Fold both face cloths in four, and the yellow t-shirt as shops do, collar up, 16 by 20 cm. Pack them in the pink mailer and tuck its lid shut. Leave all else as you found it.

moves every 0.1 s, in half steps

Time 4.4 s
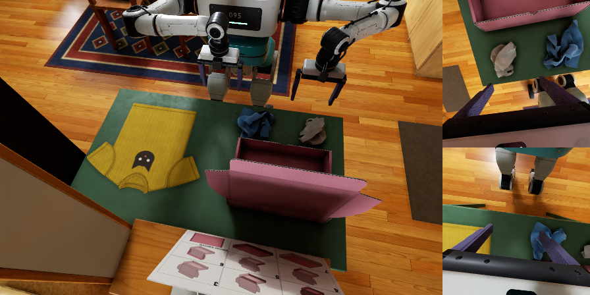C561 R489695427500600500598500479128e418638451 L574697408500600500402500522128e632641454

R500500500500500500497
R502500499500504500500
R504502499500510500491
R508502497500518500500
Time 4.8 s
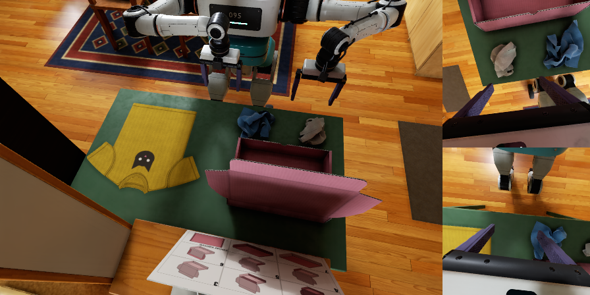C561 R489695427500600500596500473119e418638451 L574697408500600500402500522128e632641454

R512502496500528500494
R515504496500532500500
R515506496500534500493
R515504496500534500500
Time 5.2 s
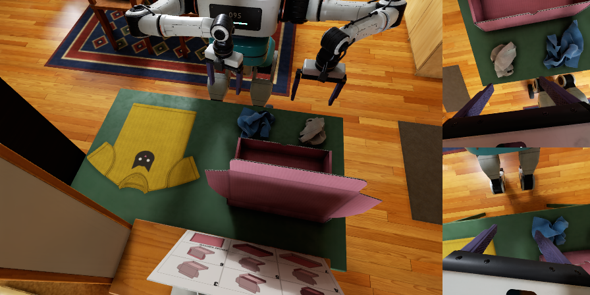C561 R492696426500600500587500451106e421637450 L574697408500600500402500522128e632641454

R515504496500534500494
R515504496500534500500
R513504494500534500493
R513504494499532498500
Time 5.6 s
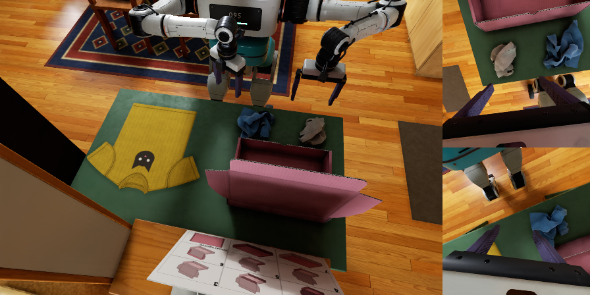C561 R495697425500600500571500430093e424636449 L574697408500600500402500522128e632641454

R516504495499532498494
R516504495500534500500
R515504496500534500493
R515504496500534500500
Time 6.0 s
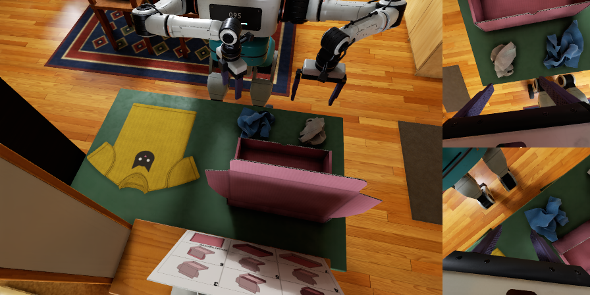C561 R499698424500600500551500414080e427635448 L574697408500600500402500522128e632641454

R515504496500534500494
R515504496500534500500
R515506496500532500493e513490500
R513506494500532500500
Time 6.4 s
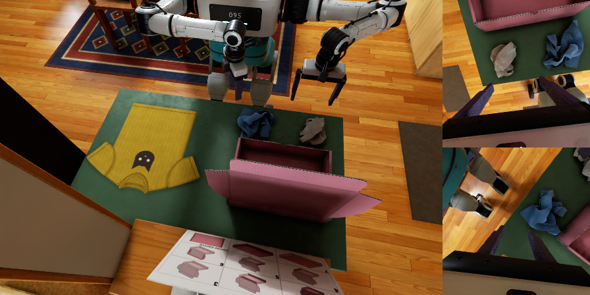C561 R502699423500600500527501404067e431634447 L574697408500600500402500522128e632641454

R513504494499534498494
R515504496499534498500
R515504496500534500493
R516504495500534500500
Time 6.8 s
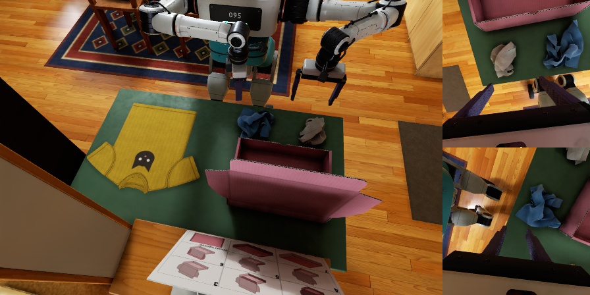C561 R505700422500600500501500400054e434633447 L574697408500600500402500522128e632641454

R515504496500532500494
R515504496500532500500
R513504494500534500493
R513504494500534500500
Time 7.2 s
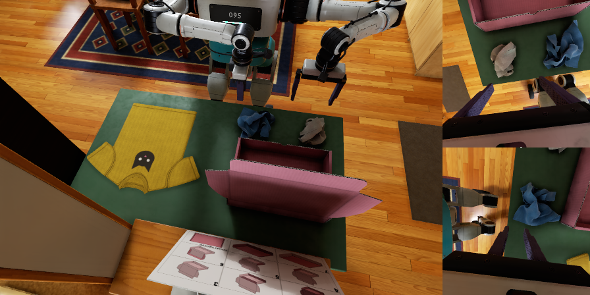C561 R508701421500600500479500402041e437632447 L574697408500600500402500522128e632641454

R513504494500534500495
R515504496500532500500
R513504497499528498500
R510502497499522498500
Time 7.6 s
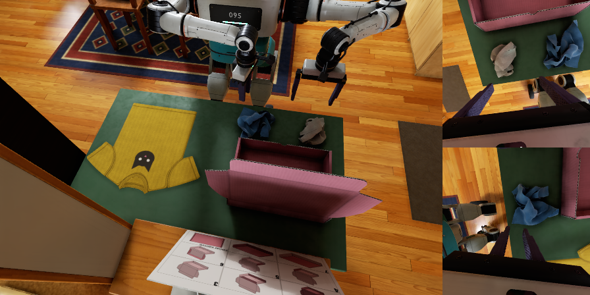C561 R511702420500600500454500411036e440631446 L574697408500600500402500522128e632641454

R506502498500516500500
hold
R502500499500502500497
R502500499500500500497
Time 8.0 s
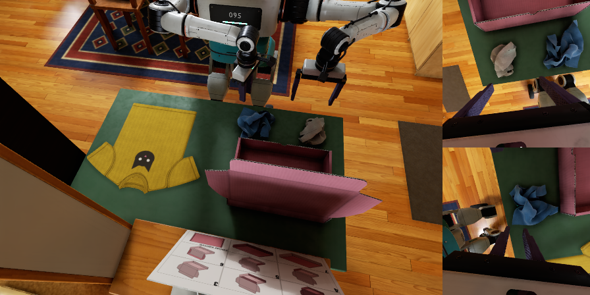C561 R512702420500600500449500414036e441631446 L574697408500600500402500522128e632641454

R500500500
hold
R500500500498500501497
R500500500500500500497
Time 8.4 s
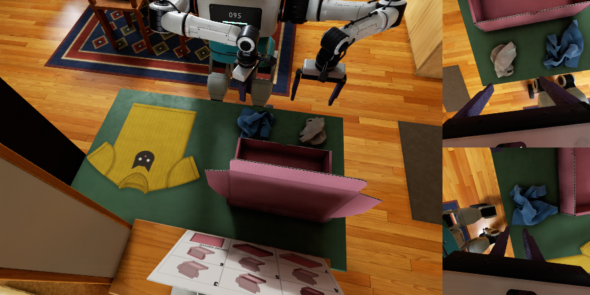C561 R512702420500600500449500414036e442631446 L574697408500600500402500522128e632641454

R500500500500500500500
hold
hold
R500514500
R500532500
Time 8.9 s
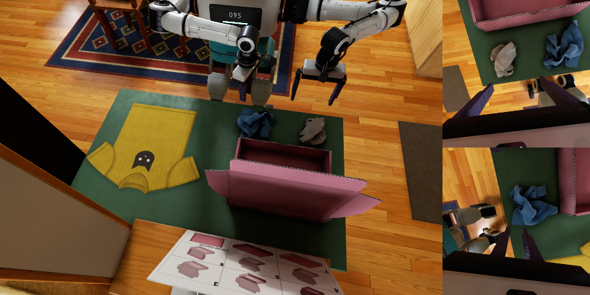C561 R512703420500600500449500414033e442632446 L574697408500600500402500522128e632641454

R500556500
R500572500
R499576498
R499566498
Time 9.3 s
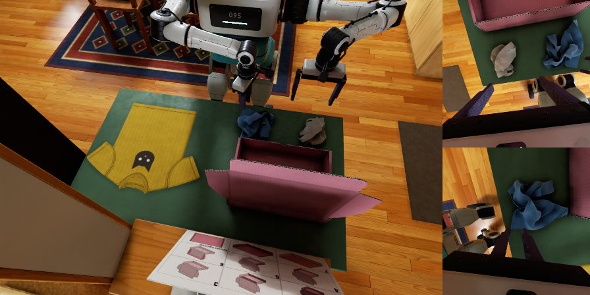C561 R512717420500600500449500414033e442638444 L574697408500600500402500522128e632641454

R499548498
R500530500
R500514500
hold
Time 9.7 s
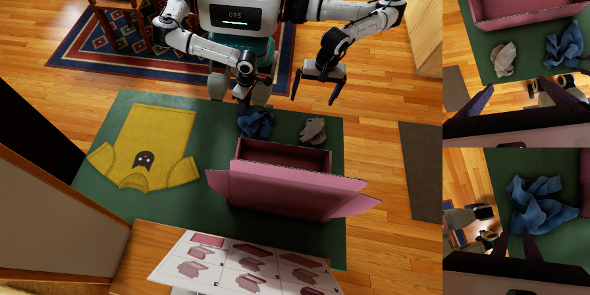C561 R512725420500600500449500414033e442642443 L574697408500600500402500522128e632641454

hold
R500500500
R500502500
R500506500
R500508500
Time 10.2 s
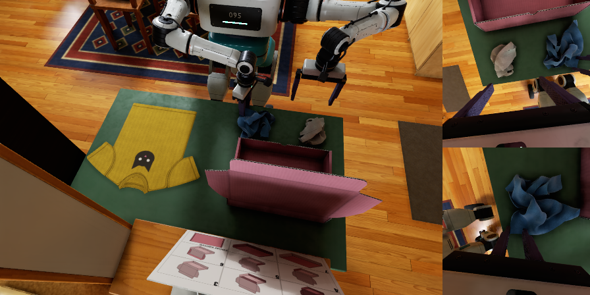C561 R512726420500600500449500414033e442642443 L574697408500600500402500522128e632641454

R500506500
R500506500
R500506500
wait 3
R500504500500500500495
R500506500
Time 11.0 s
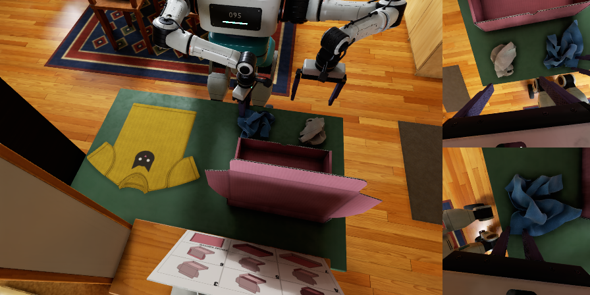C561 R512726420500600500449500414033e442643443 L574697408500600500402500522128e632641454

hold
hold
hold
hold
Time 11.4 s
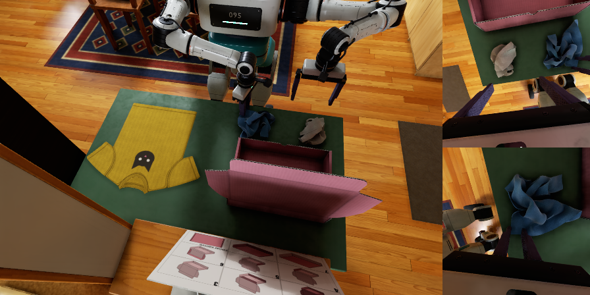C561 R512726420500600500449500414028e442643443 L574697408500600500402500522128e632641454

R498506501500500500494
hold
hold
hold
R498506501501500502494
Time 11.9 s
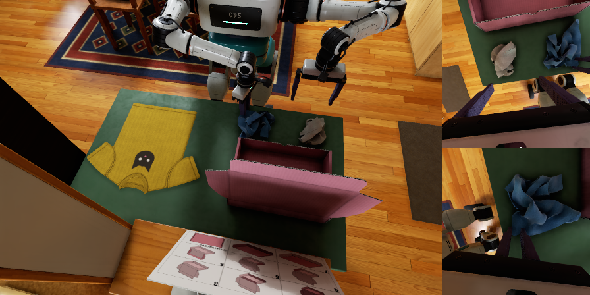C561 R512726420500600499449500414023e442643443 L574697408500600500402500522128e632641454

hold
hold
hold
R500506500500498500494
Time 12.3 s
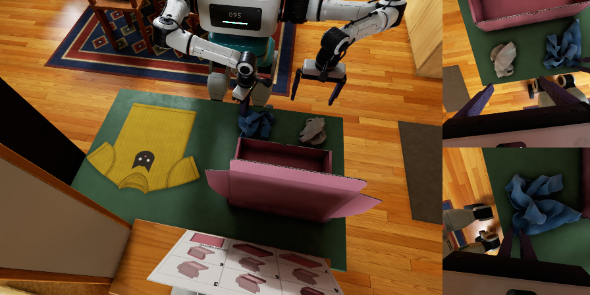C561 R512726420500600500449500414011e442643443 L574697408500600500402500522128e632641454

hold
hold
hold
R498508501502500499497
R498506501502500499504
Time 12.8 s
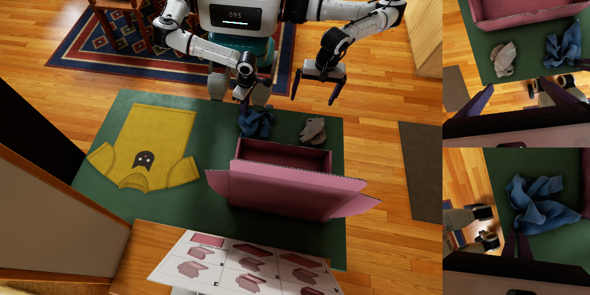C561 R512726420500600500450500414008e442643443 L574697408500600500402500522128e632641454

hold
hold
R498506501501500502490
hold
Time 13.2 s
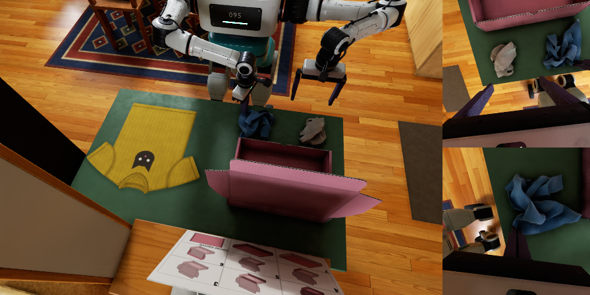C561 R512726420500600500450500414002e442643443 L574697408500600500402500522128e632641454

R500508500
hold
R498506501500500500500
hold
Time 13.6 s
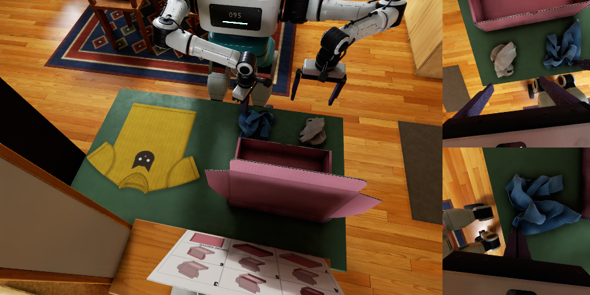C561 R512726420500600500450500414002e442643443 L574697408500600500402500522128e632641454

hold
hold
R498504501 L494502499500504500495
R496500501500498500500 L488502502500512500483
R491496502500496500500 L481502502500520500500
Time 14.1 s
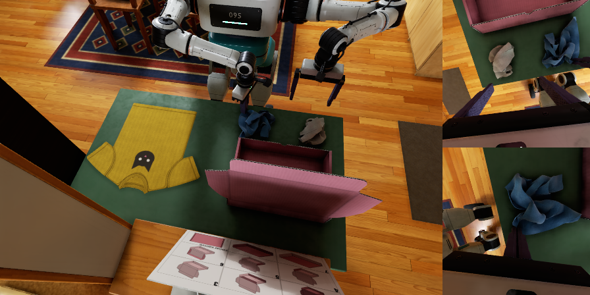C561 R511726420500600500451500413002e441643443 L572697408500600500404500528125e632641453

R488490502500496500500 L473504501500526500471
R488486502501494502500 L471506502500528500500
R487488503501494502500 L471506502500528500489
R486490501500494500500 L470506504500528500500
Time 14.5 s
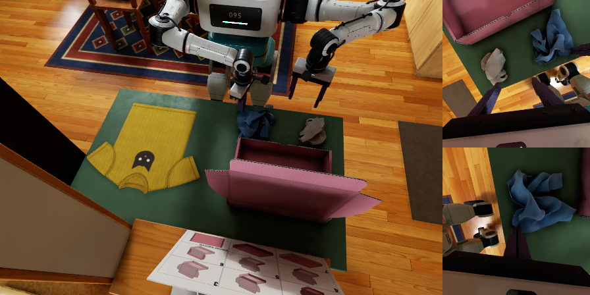C561 R509724420500600500454500411002e439642444 L567698408500600500411500545088e629639450

R486492501500494500500 L470506504500528500491
R484494502502494499500 L471508505500528500500
R485496504500494500500 L471508505501530502491
R482498504500494500500 L470508504501530502500e484486487
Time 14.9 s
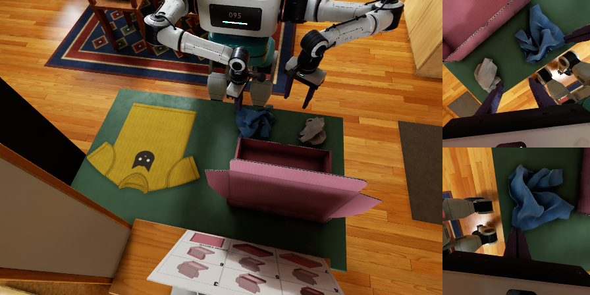C561 R505722421500600500458500409002e435641444 L559700410500600500425500566070e625638446

R482498504500494500500 L471508502500528500491e483488485
R480496503500494500500 L470508504500528500500e485494484
R480496503501492502500 L471510505500528500491e484496482
R480498503501494502500 L471510505498528501500e482494484
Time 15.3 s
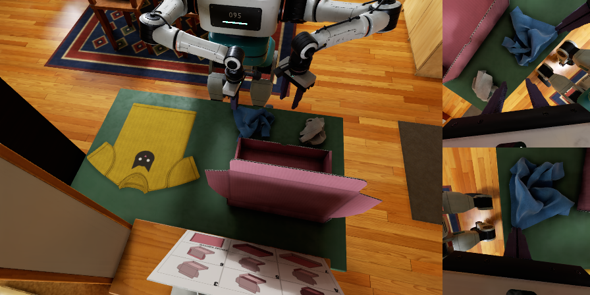C561 R500722421500600500463500407002e431640445 L553702411501600500440500580052e621635442

R478500505500494500500 L470510504498528501492
R477498506500494500500 L470510504500528500500
R475498504500494500500 L469510506500528500492
R478500505501494502500 L471512505501526502500
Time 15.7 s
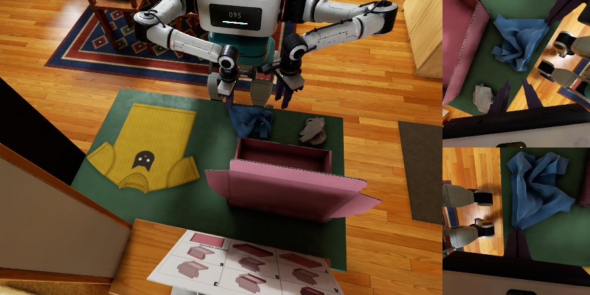C561 R495721423500600500467500406002e426640447 L546704412500600500459500591036e617634438

R480500503501494502500 L475510504501524502500
R485500504 L482508504500516500500
R490500503500498500500 L490504503498510501500
R496500501
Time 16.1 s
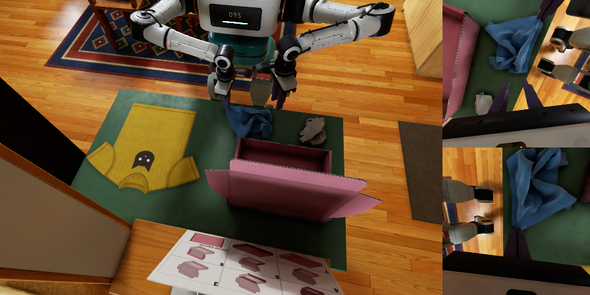C561 R492721423499600500469500405002e423640448 L543706412500600500470500595036e614635436

L499500498500502500497
L499500498500500500497
hold
hold
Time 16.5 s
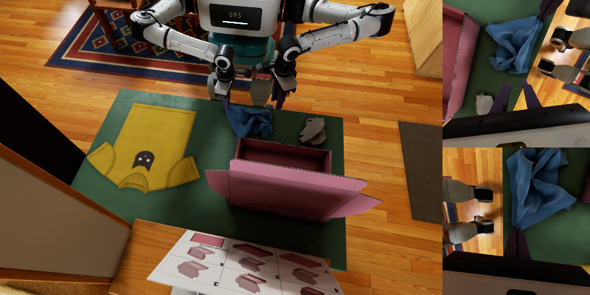C561 R492721423499600500469500405002e423640448 L543706412500600500470500595033e614635436

hold
hold
R493500501500498500500 L495502504500504500500
R486498501 L489504506500510500503
R478498502500496497500 L481506508502518499500
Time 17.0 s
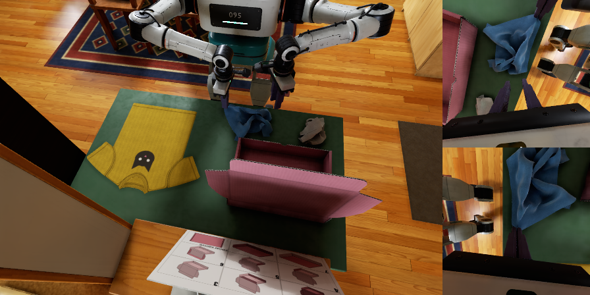C561 R490721423500600500471500404002e422640448 L541706413500600500475500597033e613635435

R472498504502494499500 L475510510502522499504
R468498505500494500500 L472510510500524500500
R468498505500494500500 L472510510500526500500e477492487
R467498503500494500500 L470510511500526500500
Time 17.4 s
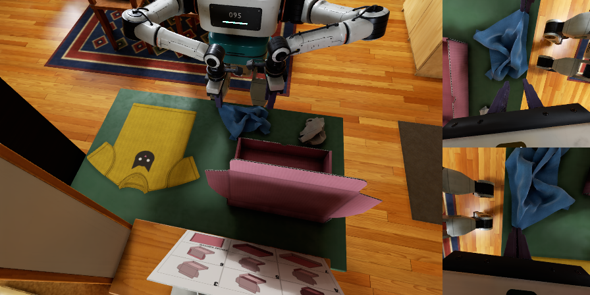C561 R485721424500600500475500403002e415640451 L536708415500600500491500600037e608634432

R467498503 L472510510500524500500
R470498504500496500500 L475510510500522500503
R474500503500494500500 L476508509501520502500
R481500502 L481504505501516502500
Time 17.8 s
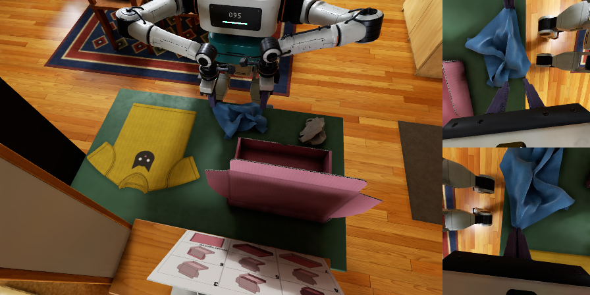C561 R477720425501600500478500402002e410641454 L529710417500600501510499599040e603634429

R488500502501498502500 L490504503500510500500
R493500501
hold
L500500500
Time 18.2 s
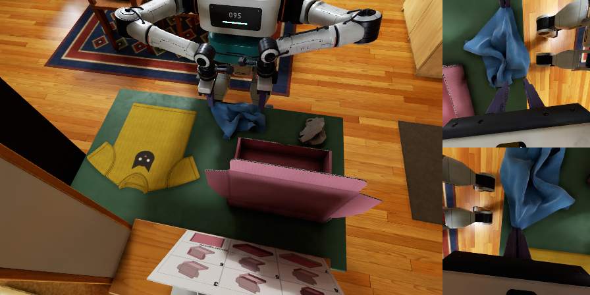C561 R476720425500600501479501402002e408641455 L529711417501600500513499599040e602634428

hold
hold
L495508507500498500497
L490518513498494501491
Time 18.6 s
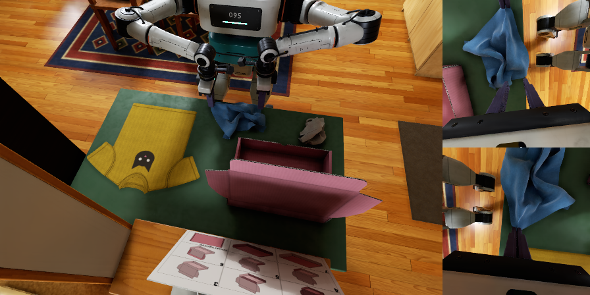C561 R476720425500600501479500402002e408641455 L528712418501600500512500599040e601634428

R500500500499500498500 L488534517498490501500
L486546518500488503490
L492550512501490502500
L498546504500496500500e491512492
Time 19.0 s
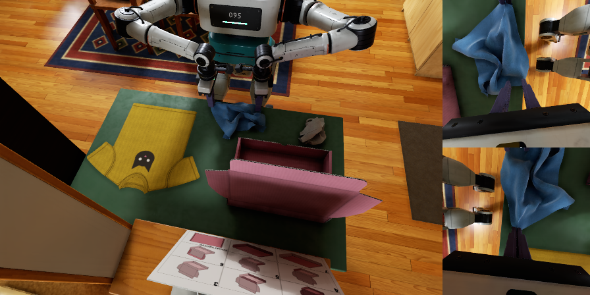C561 R476720425501600500479500402002e408641455 L526722421500600500504500600030e599638425

L500534500
L500520500
L500510500
hold
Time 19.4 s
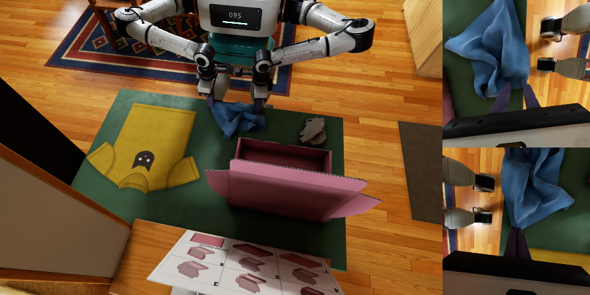C561 R476720425501600500479500402002e408641455 L526725421500600500504500600030e598639424

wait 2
L500502500
hold
L500504500
hold
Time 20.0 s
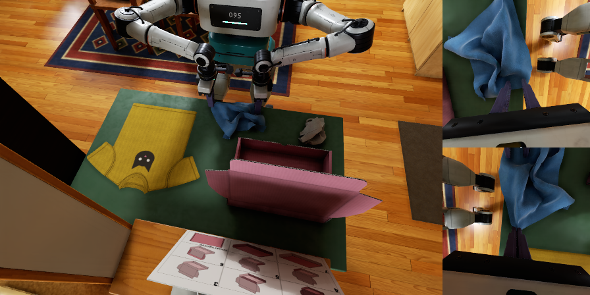C561 R476720425501600500479500402002e408641455 L526726421500600500504500600030e598639424

hold
L500504500
hold
hold
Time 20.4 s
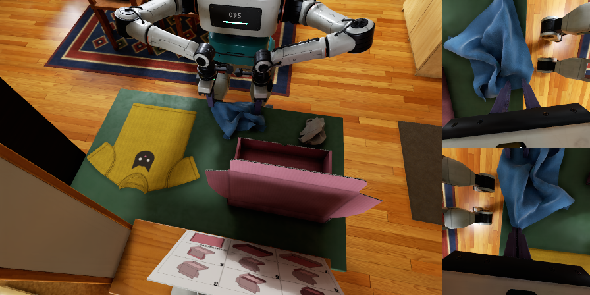C561 R476720425501600500479500402002e408641455 L526726421500600499504501600030e598639424

hold
hold
hold
L500504500500500500494
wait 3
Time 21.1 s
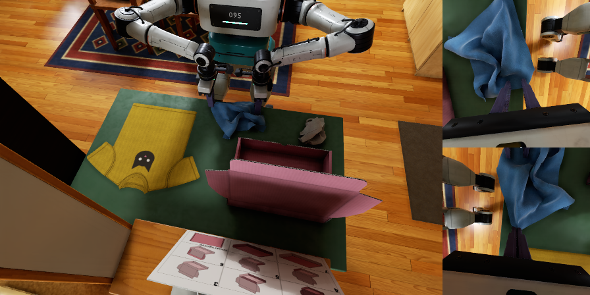C561 R476720425501600500479500402002e408641455 L526726421500600499504501600026e598639424

hold
hold
L500504500502500499494
hold
